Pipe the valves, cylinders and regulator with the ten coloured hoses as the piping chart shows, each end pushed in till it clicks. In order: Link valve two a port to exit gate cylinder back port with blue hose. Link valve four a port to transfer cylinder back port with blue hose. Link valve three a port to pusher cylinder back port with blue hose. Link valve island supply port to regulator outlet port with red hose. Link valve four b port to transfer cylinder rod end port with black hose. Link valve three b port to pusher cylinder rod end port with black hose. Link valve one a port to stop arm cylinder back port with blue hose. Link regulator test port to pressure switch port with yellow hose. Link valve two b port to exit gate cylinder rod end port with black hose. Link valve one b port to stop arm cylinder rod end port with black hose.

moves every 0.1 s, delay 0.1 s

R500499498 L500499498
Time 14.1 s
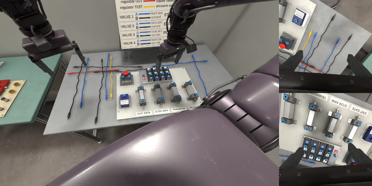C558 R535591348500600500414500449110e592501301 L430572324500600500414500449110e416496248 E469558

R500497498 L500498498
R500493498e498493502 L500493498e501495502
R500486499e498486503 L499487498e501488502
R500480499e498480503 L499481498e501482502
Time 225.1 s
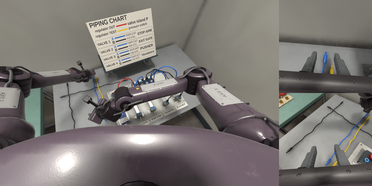C562 R436633293433570525534500594043e555580306 L391669391468564570591500542042e397567292 E500562

hold
R503501499 L502499499
hold
L502498499
hold
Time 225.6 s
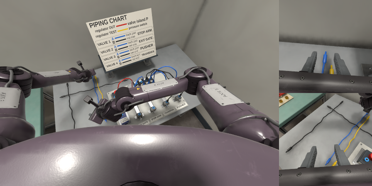C562 R437634294433570525534500594043e556580306 L392670391468564570591499542042e397567293 E500562

hold
L499510503500502500487
L497520508500505501479
R501500500 L498524508500505501500e519529502
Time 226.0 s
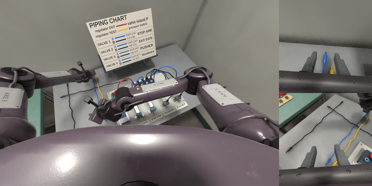C562 R436633294433570525534500594043e556580306 L391673393470564570592500540042e398568293 E500562

L499521506500504500500e518529499
L500518501e517524499
L501513499
L501509497
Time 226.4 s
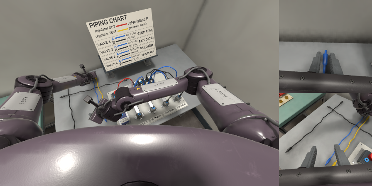C562 R436634294433570525534500594043e556580306 L390682395473564572594500535021e405579293 E500562

L501504498
hold
hold
hold
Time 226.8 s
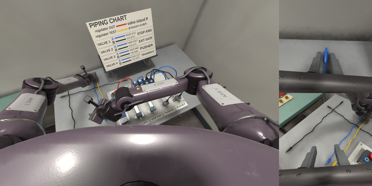C562 R436634294433570525534500594043e556580306 L390684395473564572594500535021e408582294 E500562

L501500499500500500479
R501499499
hold
hold
hold
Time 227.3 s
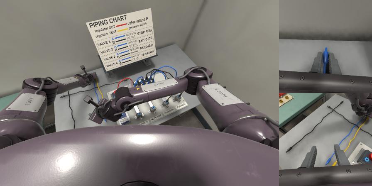C562 R436633294433570525534500594043e556580307 L390684395473564572593500535012e408582294 E500562

hold
hold
hold
L502492496499498497500
L504482492498496493500
